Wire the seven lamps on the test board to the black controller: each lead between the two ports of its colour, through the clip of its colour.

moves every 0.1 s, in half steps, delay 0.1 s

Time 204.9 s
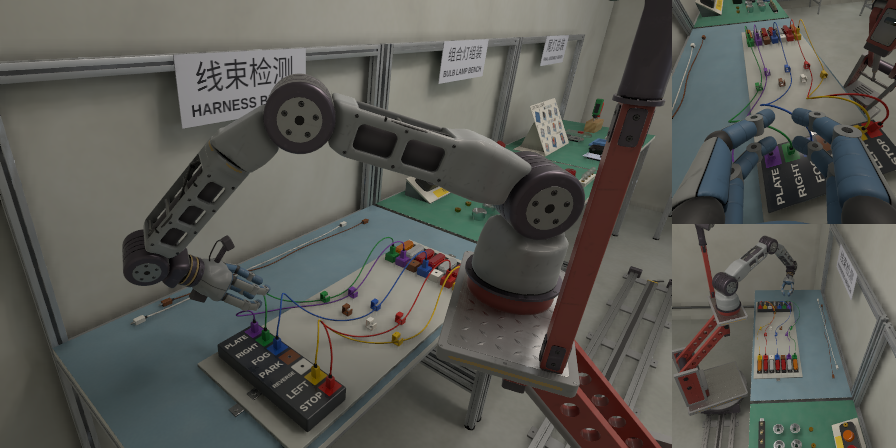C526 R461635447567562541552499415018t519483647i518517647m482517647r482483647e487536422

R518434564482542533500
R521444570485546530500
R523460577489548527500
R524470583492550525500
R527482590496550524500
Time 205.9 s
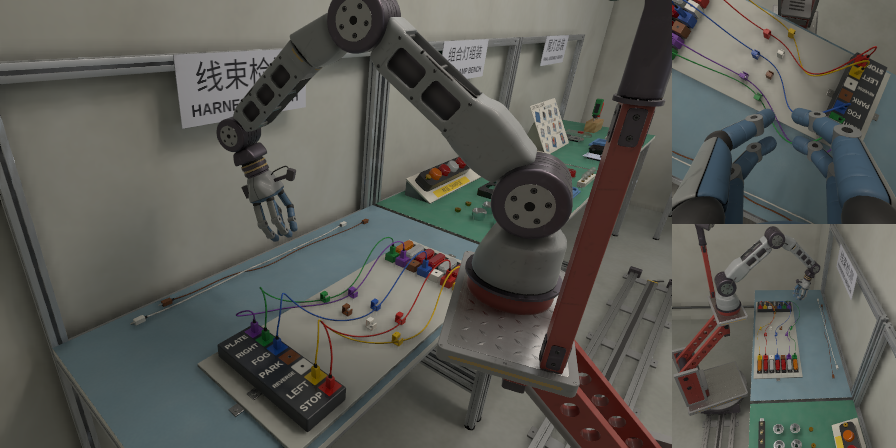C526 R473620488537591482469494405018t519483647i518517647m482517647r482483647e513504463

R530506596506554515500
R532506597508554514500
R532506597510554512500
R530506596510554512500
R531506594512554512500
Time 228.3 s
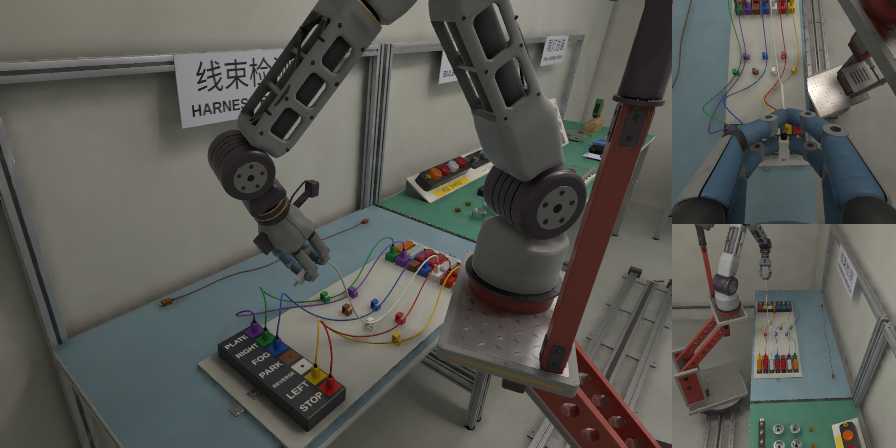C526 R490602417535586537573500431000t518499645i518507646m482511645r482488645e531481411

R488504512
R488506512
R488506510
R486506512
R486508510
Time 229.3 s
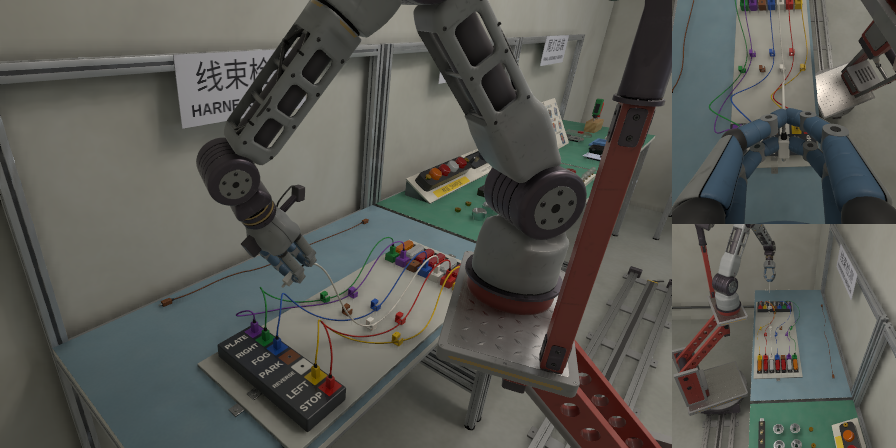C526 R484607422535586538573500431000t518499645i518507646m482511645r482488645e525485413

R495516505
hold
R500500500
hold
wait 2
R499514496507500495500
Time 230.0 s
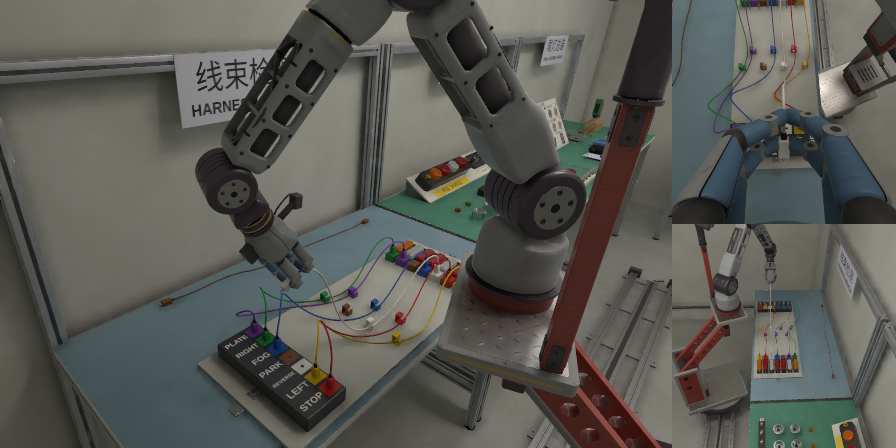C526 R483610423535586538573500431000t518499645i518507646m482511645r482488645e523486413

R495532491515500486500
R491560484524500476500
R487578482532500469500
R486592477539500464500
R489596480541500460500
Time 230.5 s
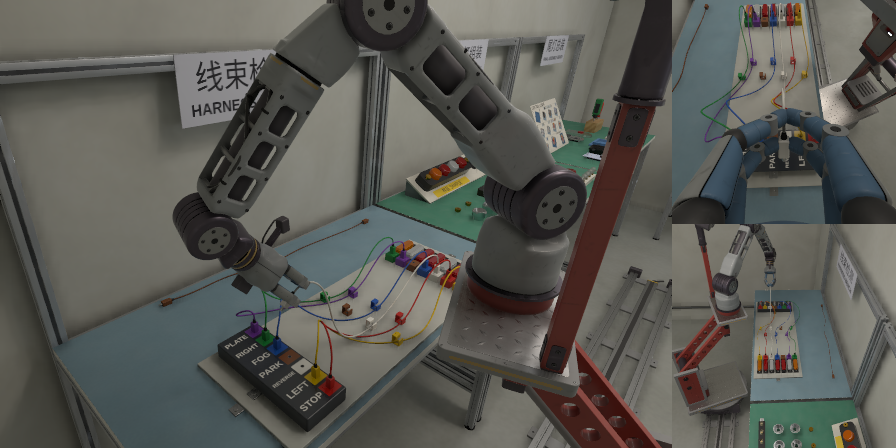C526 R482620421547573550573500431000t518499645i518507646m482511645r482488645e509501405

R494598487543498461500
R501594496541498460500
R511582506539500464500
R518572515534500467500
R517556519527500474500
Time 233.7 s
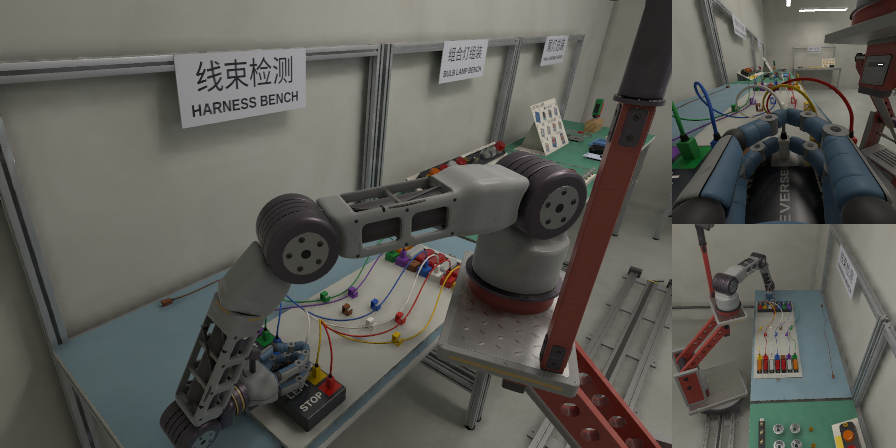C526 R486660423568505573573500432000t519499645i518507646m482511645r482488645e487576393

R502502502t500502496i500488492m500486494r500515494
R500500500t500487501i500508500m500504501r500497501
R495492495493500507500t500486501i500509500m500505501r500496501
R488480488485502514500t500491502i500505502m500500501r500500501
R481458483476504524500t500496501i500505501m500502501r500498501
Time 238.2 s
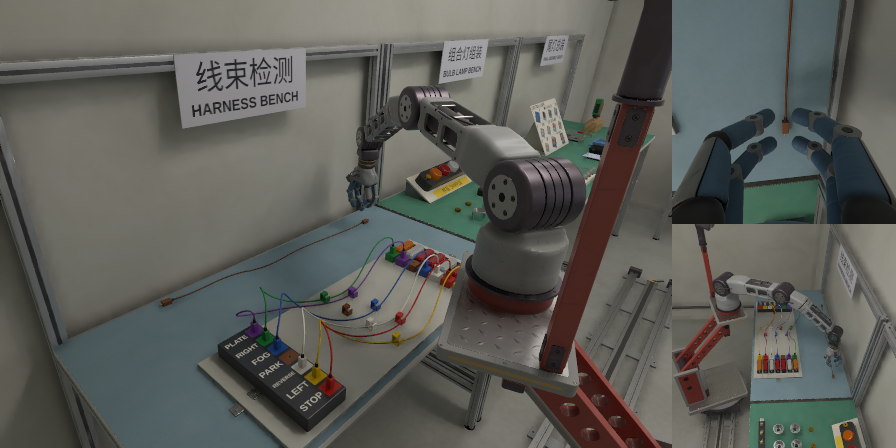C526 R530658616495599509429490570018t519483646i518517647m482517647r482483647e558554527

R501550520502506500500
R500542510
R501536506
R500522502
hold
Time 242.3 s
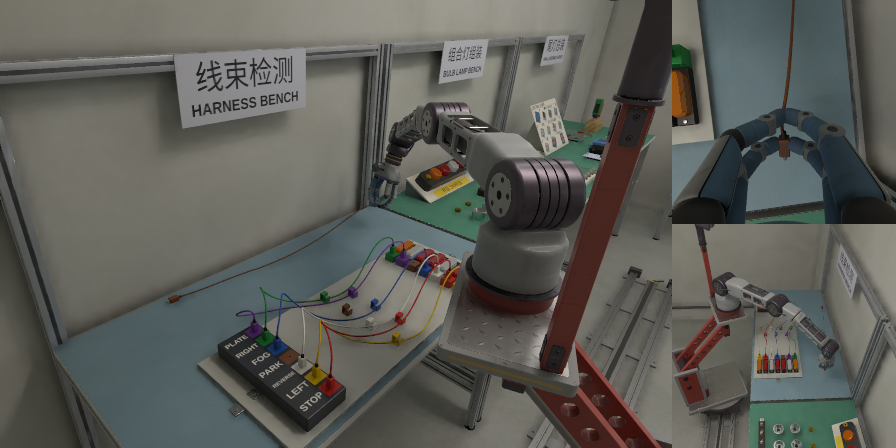C526 R545651607469592477433495574000t519497645i518505648m482511645r482489646e575564532

R560444411455494537500
R564454395459494536500
R566470383466494531500
R568484376471494526500
R566494373476494522500
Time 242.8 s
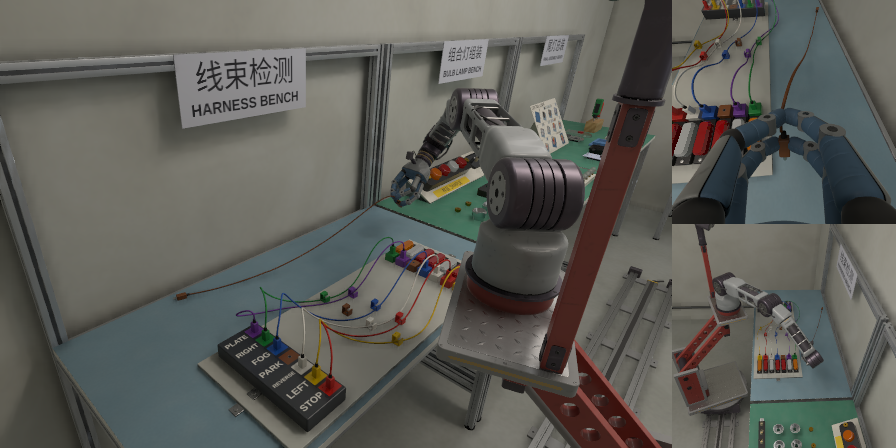C526 R560638582445565448430499572000t519497645i518505648m482511645r482489646e592553532

R564500373476494522500
R549518378473494526500
R529546387466496531500
R503566413464496532500
R483576444466498531500
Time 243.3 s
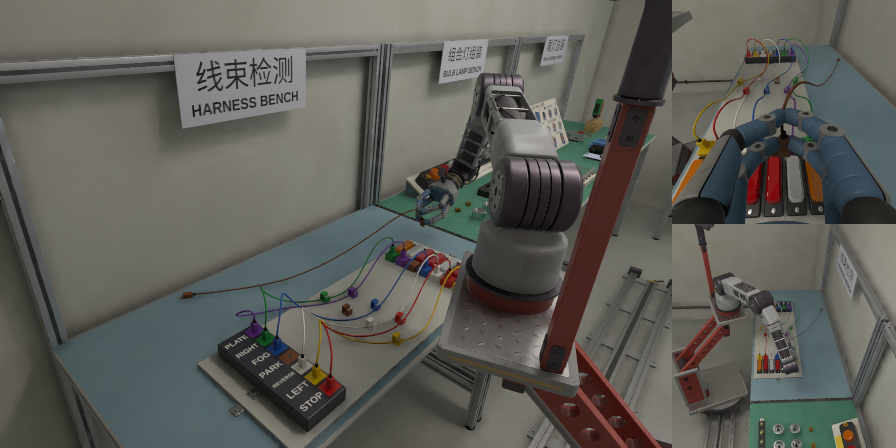C526 R573640551436538433428499569000t519497645i518505648m482511645r482489646e604547529

R477568468474498524500
R481554479481500517500
R486540485486500512500
R490532488490500510500
R493520493495500507500
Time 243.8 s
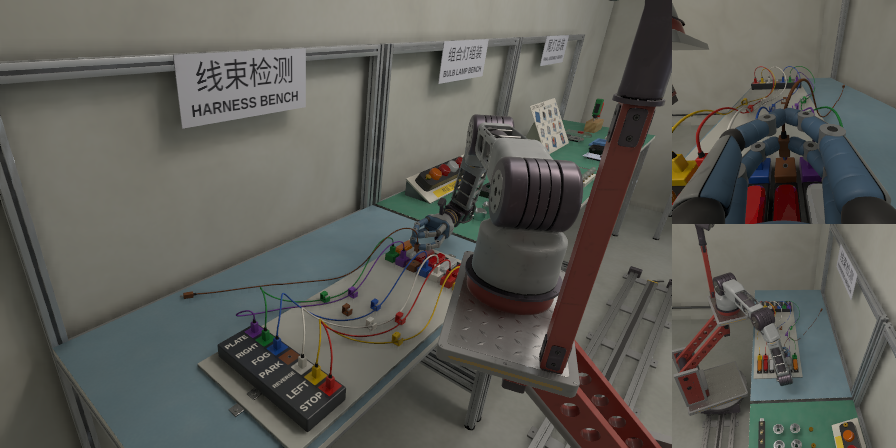C526 R569655541432509427427500569000t519497645i518505648m482511645r482489646e604573532

hold
hold
hold
hold
R500502500
R500508500
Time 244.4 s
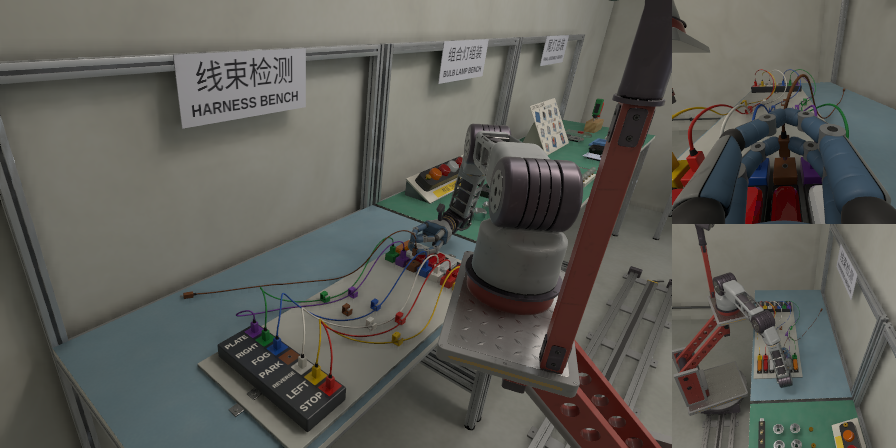C526 R568657540432505427427499569000t519497645i518505648m482511645r482489646e603577532

R502512500
R502512500
R500510498
R496510497
R496510497
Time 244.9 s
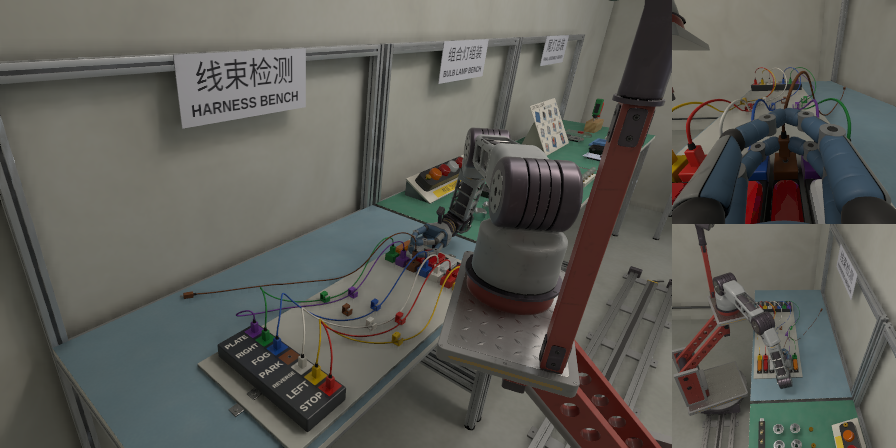C526 R568660540432505427427500569000t519497645i518505648m482511645r482489646e603580531

R498508498
R500506500
R502506502
R502508502
R502512502
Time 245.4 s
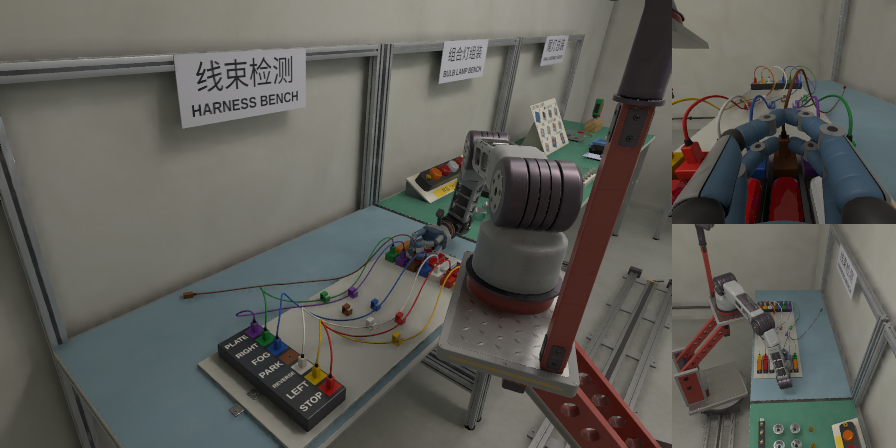C526 R568661540432505427427499568000t519497645i518505648m482511645r482489646e603582531

R500516502
R500516500
R500516500
hold
hold
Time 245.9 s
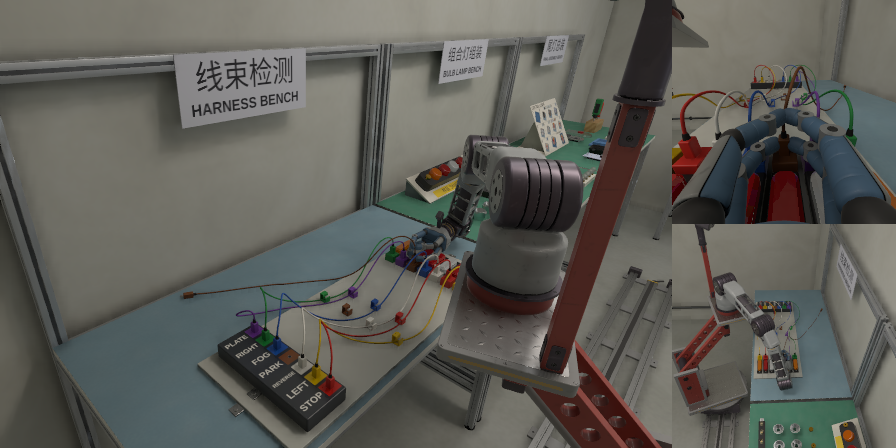C526 R568663540432505427427499568000t519497645i518505648m482511645r482488646e603584531

R500508500500500498500
Ri500445439m500448451r500554448
R500504500t500531475i500452455m500455464r500547462
R502502500t500510492i500478484m500477488r500524487
R502500500t500491500i500505498m500501500r500500499
Rt500488501i500511499m500505501r500496500
R507494505507500495500t499487502i500513500m500505501r500496500
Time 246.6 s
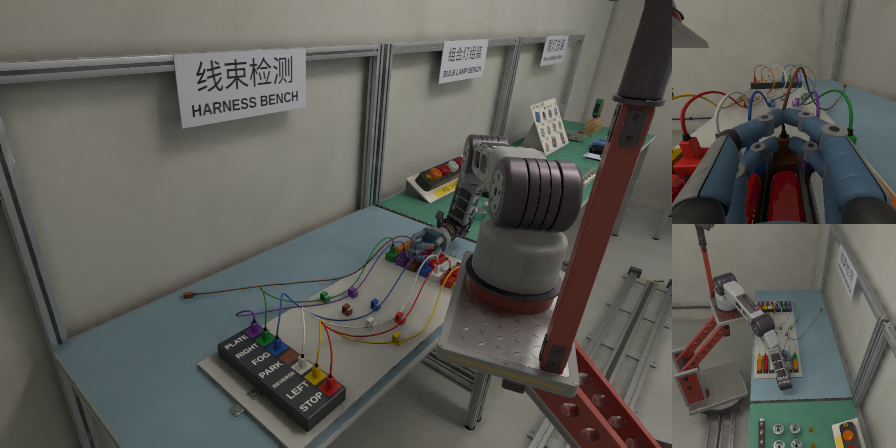C526 R568663540432505427427500569000t519494644i518505646m482512646r482487647e603584531

R512482512512500488500t500495502i500507501m500502501r500498500
R517460521524498480500t500497501i500504501m500503501r500497501
R516442525531494471500m500501500r500499500
R501422518538486468500t500499500
R479408507538478468500
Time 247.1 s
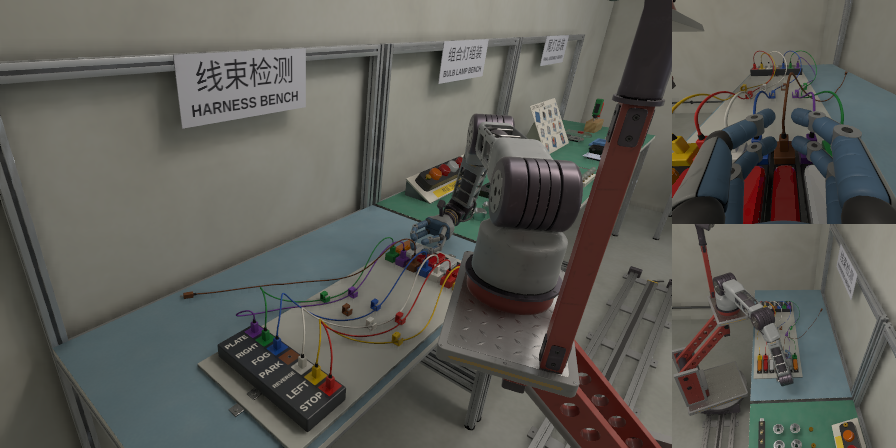C526 R571657544435525429426500567018t519483647i518516646m482517647r482483647e604567532

R462400496540474468500
R457398491542470471500
R450404485541468476500
R442414484538464480500
R432428480536460482500
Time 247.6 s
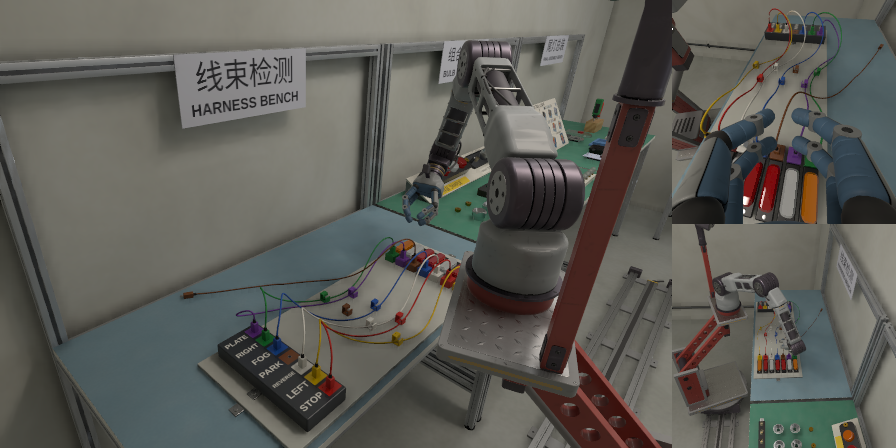C526 R563633543462564433413499549018t519483647i518517647m482517647r482483646e587523522

R422442479535458486500
R413458475532454491500
R407472474527452494500
R399486473525450498500
R396496470522448500500
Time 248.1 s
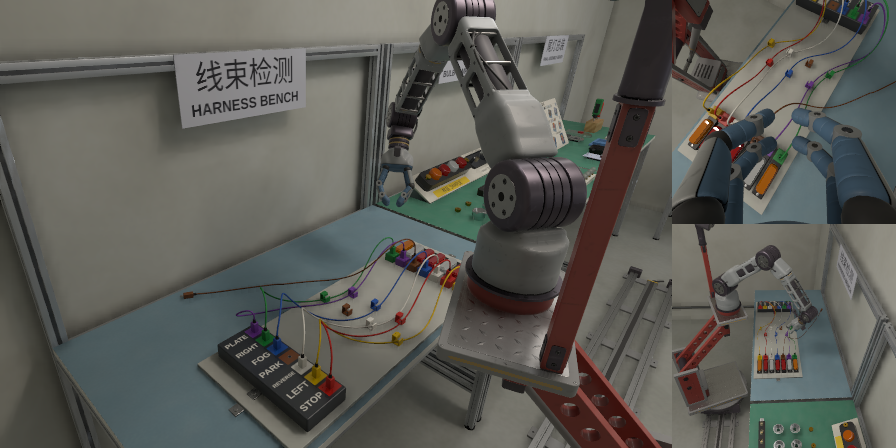C526 R543620538494585448401500512018t519483647i518517647m482517647r482483646e566502505

R394504468520448501500
R394508470518448503500
R394506470517448507500
R392508469517446507500
R394506468517446509500
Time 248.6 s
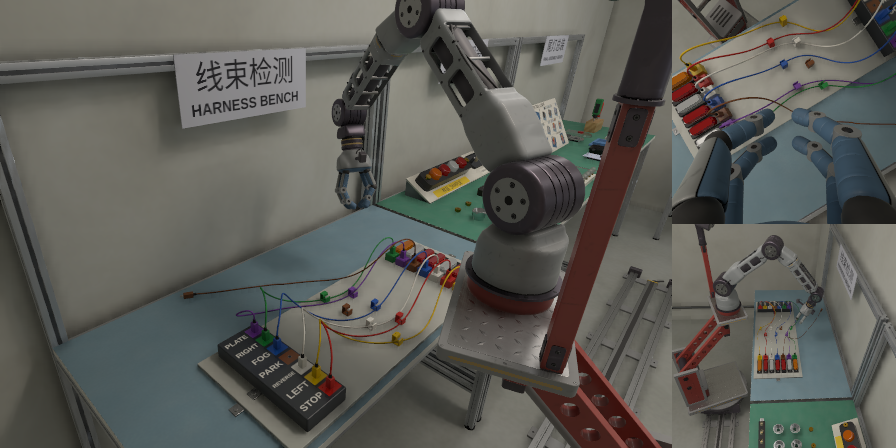C526 R516621530513593466406500465018t519483647i518517647m482517647r482483646e546499494

R394508468514446511500
R396508470514448513500
R394510470514448515500
R394510470512448514500
R392514467509446516500
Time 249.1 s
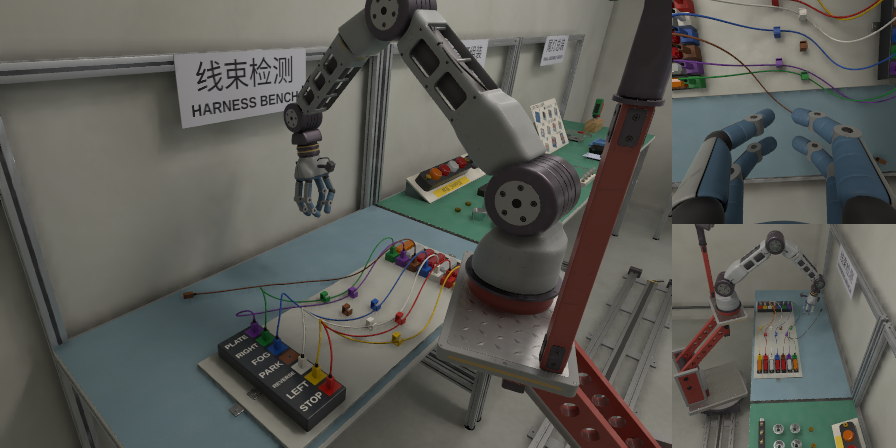C526 R489623523515598486433500426018t519483647i518517647m482517647r482483646e530500482

R388522467509446516500
R386526466507446517500
R380536467505448517500
R378546467504448515500
R378556465502452512500
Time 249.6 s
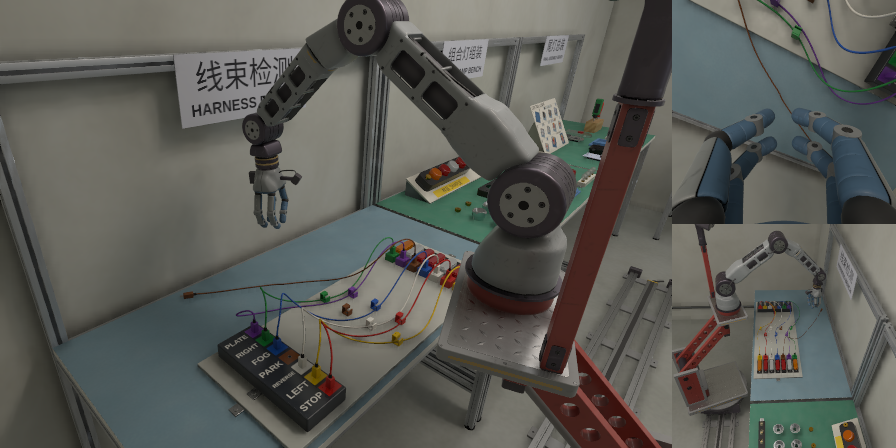C526 R459629515505600499475500403018t519483647i518517647m482517647r482483646e516507475

R380564467500456510500
R383572470499462508500
R387578471499464506500
R397578472499468504500
R407576474499472504500
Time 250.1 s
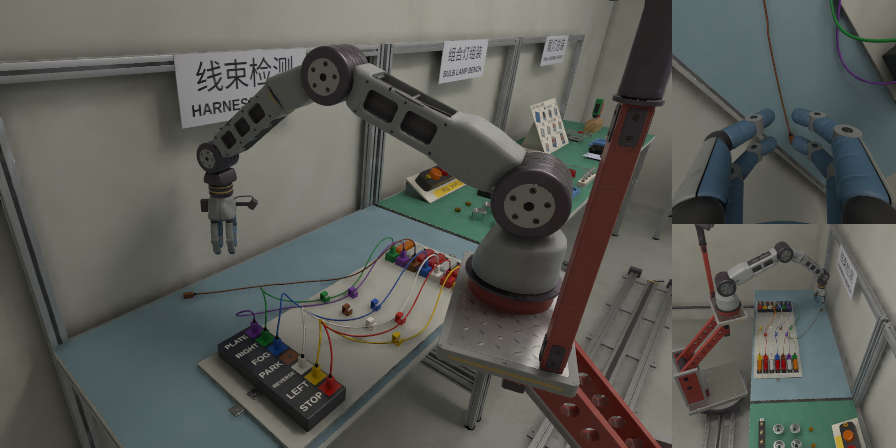C526 R428645506499600500514500401018t519483647i518517647m482517647r482483646e499531471

R428568482499480504500
R451558488500486502500
R471550493500492502500
R482548497500494502500
R490542498
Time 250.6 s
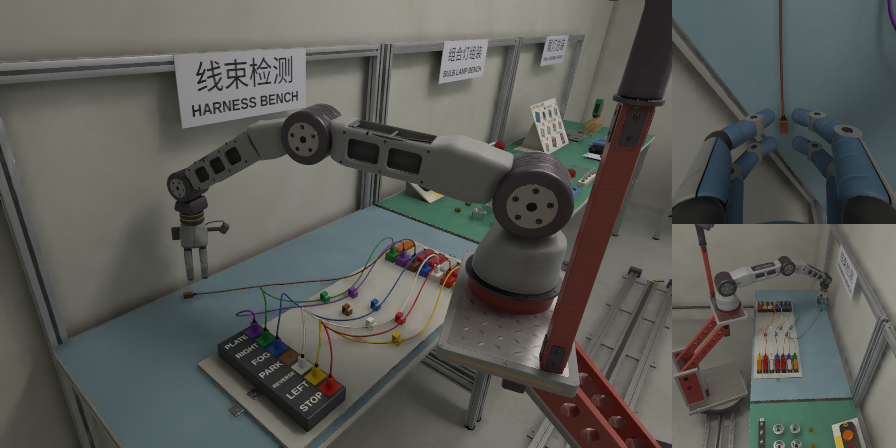C526 R411662501498600499531500405018t519483647i518517647m482517647r482483646e491558469

R496536499
R498522500
hold
hold
hold
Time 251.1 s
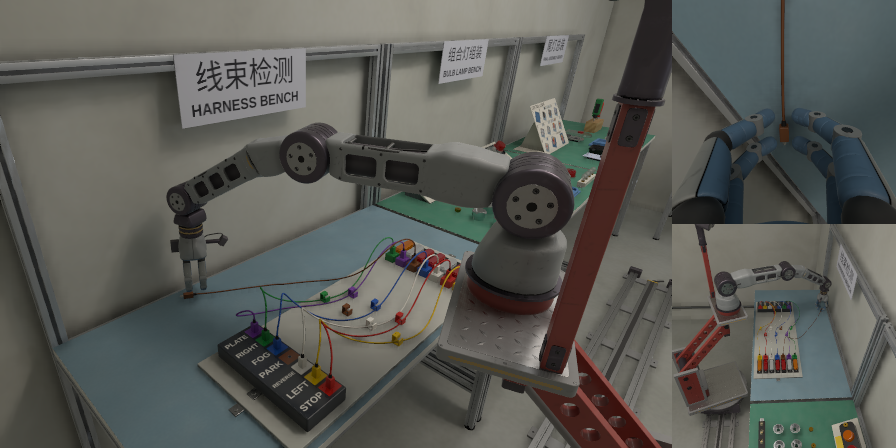C526 R410669501497600499532500405018t519483647i518517647m482517647r482483646e490566469

R500516498
R500530498
R500538498
R500532500t500502500i500498500m500498500r500501500
R500522500t500505500i500495500m500495500r500505500
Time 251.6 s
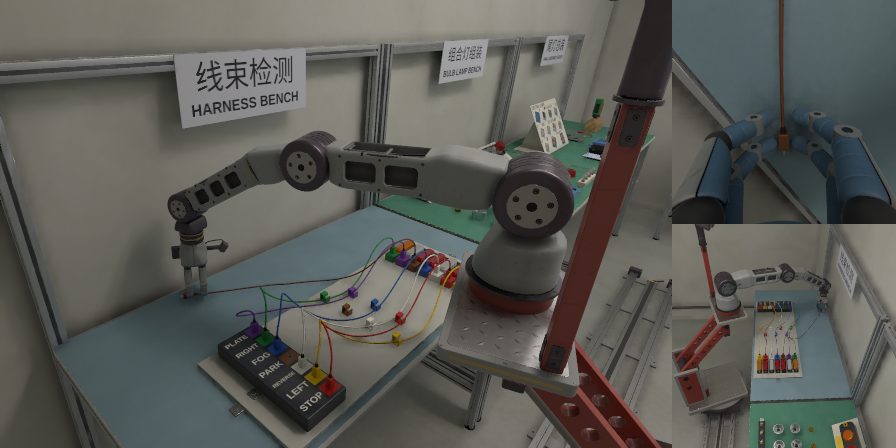C526 R410675501497600499532500405018t519483647i518517647m482517647r482483646e490571469

R500514500t500505500
Rt500505500i500495500m500495500r500505500
Rt500505500i500495500m500499500r500500499
Rt500505500i500495500r500499500
Rt500505500i500495500
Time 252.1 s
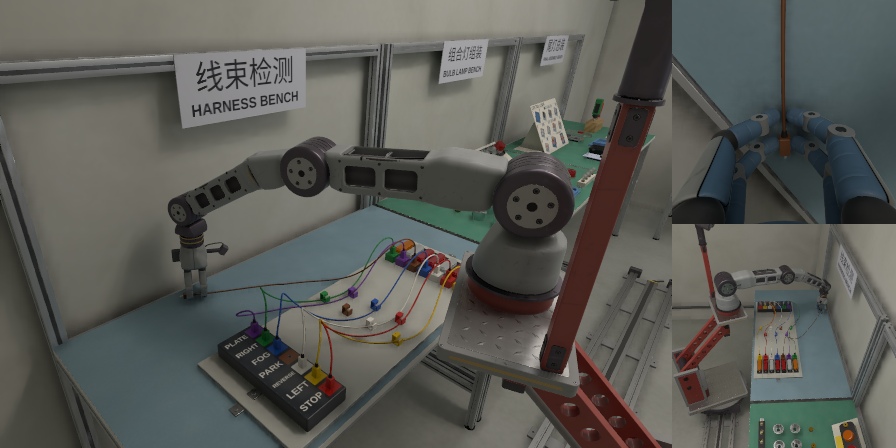C526 R409676501497600499532500405005t519489647i518510647m482514647r482486647e490574468

Rt500506500i500495500
Rt500508496i500489495m500487495r500512495
Rt500525485i500465477m500463478r500537479
Rt499538470i500450453m500448456r500552457
Rt499540466i500449445m500446447r500554448
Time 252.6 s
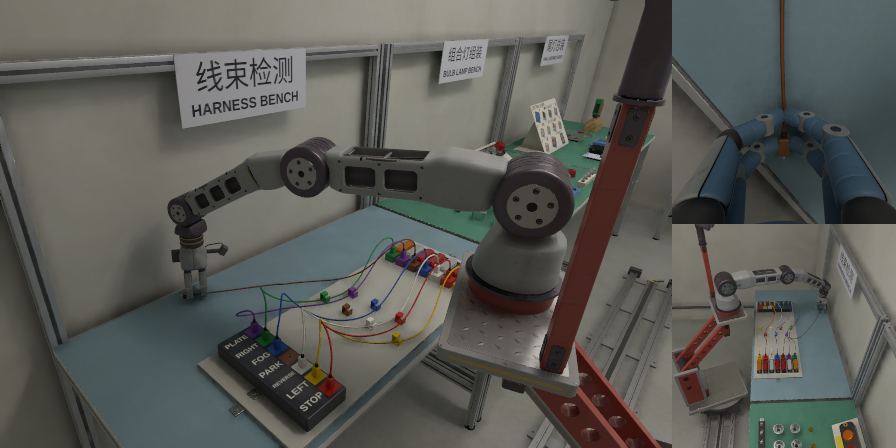C526 R409677501497600499532500405000t519495646i518505646m482511646r482488646e490574468

Ri500450446
R502504498r500553449
Rr500553450
hold
Rt499539467i500450448m500446449r500552451
R502502500t499530478i500459465m500454465r500544467
R502500500t499509494i500485490m500479489r500520490
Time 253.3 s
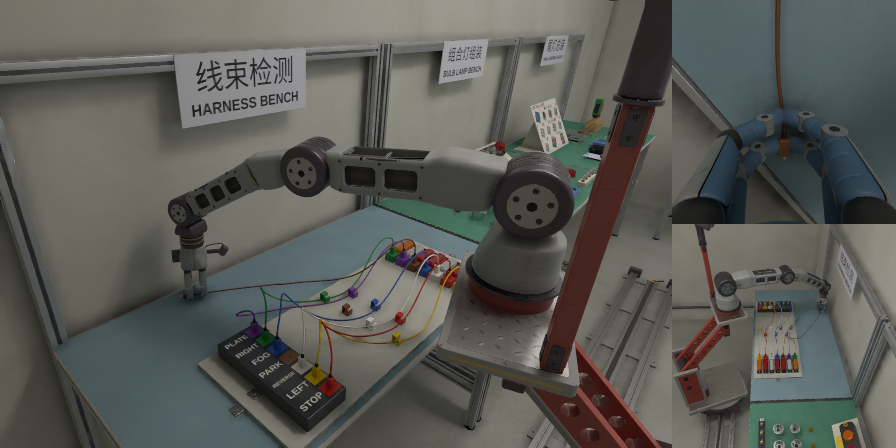C526 R409677501497600499532500405000t519495645i518504645m482511646r482489645e490574468

Rt499492501i500508501m500501500r500499501
Rt500489501i500512501m500504500r500496501
Rt500488502i500514502m500505500r500496501
Rt500499501i500502501m500501500r500499500
R500504500t500503501i500497501m500501500
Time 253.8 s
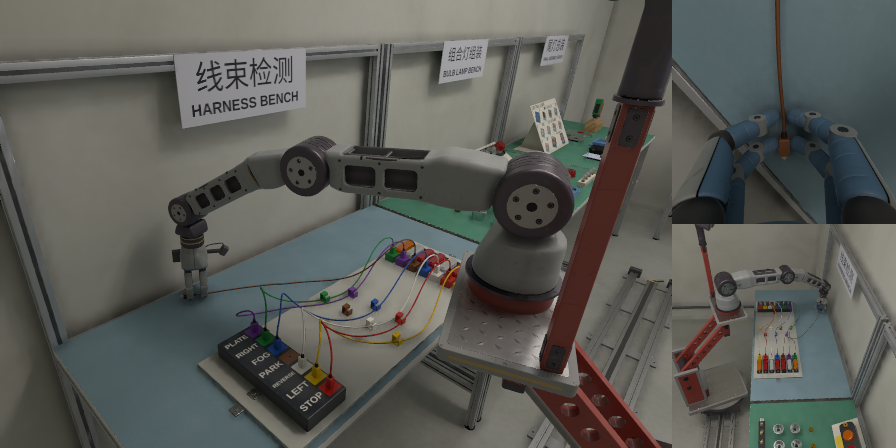C526 R410677501497600499532500405012t518486646i518513646m482515646r482485647e490573468

R500506500i500496501
R500508498t500505500i500495500
Rt500505500i500495500
Rt500505500i500495500
Rt500505500i500495500
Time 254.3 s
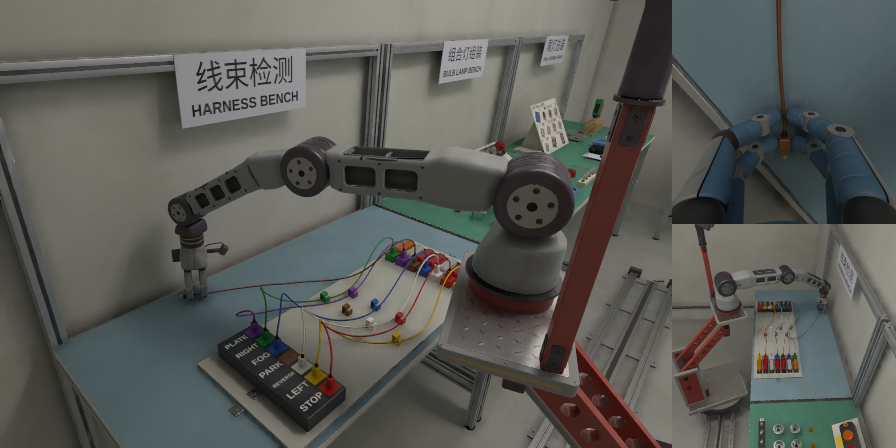C526 R409676501497600499532500405004t519490647i518510647m482516646r482485647e490574468

Rt500505500i500495500
Rt500506499i500494499
Rt500507499i500493499
Rt500507499i500492499
Rt500519490i500473485m500476489r500525489
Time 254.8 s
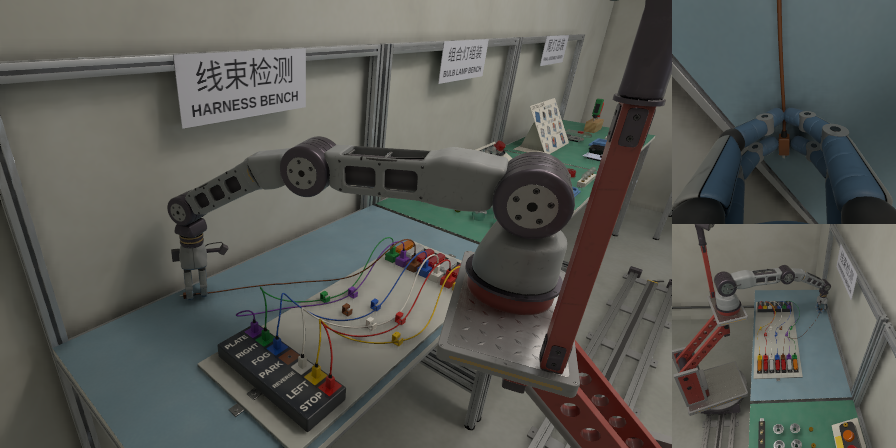C526 R409676501497600499532500405000t519493648i518508648m482516646r482485647e490574468

Rt500535474i500453461m500455469r500545468
Rt500544460i500445438m500447450r500553449
Rt499542462i500446440r500552450
R502506500i500446441m500448452r500552451
R506490499
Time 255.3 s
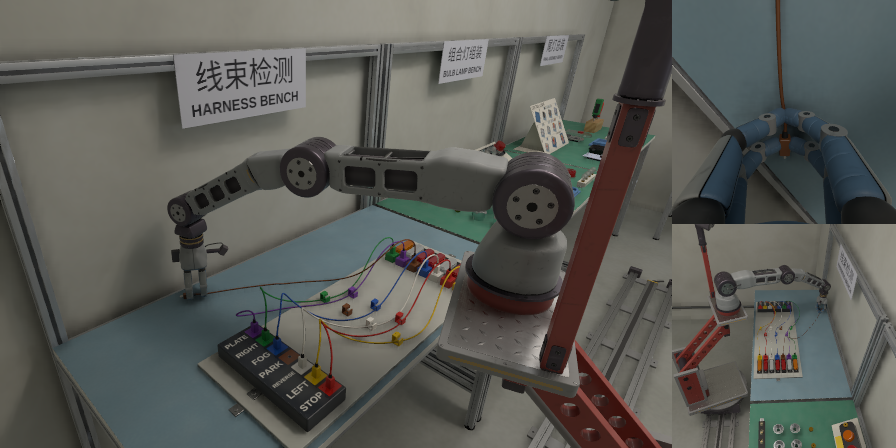C526 R409676501497600499532500405000t519496647i518506647m482512645r482489645e490574468

R513470496
R518448491502498498500
R523438484503496496500
R529424474501494494500
R538412466501494492500
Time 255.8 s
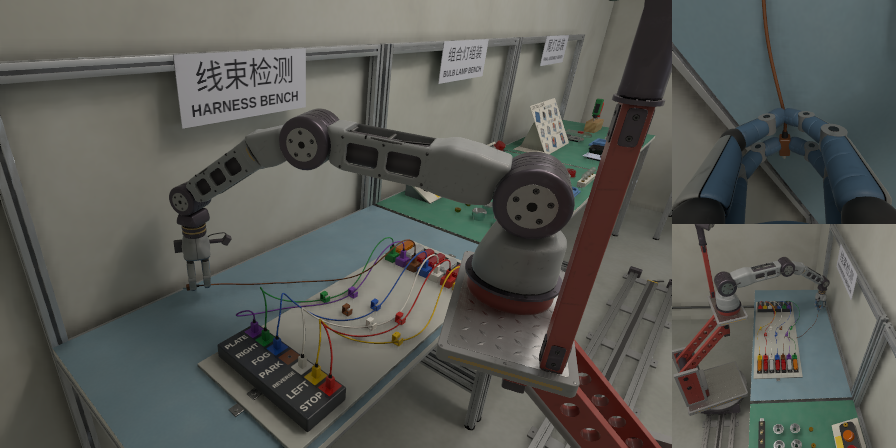C526 R414666498498600500534500406000t519496647i518505647m482512645r482489645e490559468

R545402453504492490500
R550398444504492489500
R555394436504490487500
R560394431505488485500
R561394425507488485500
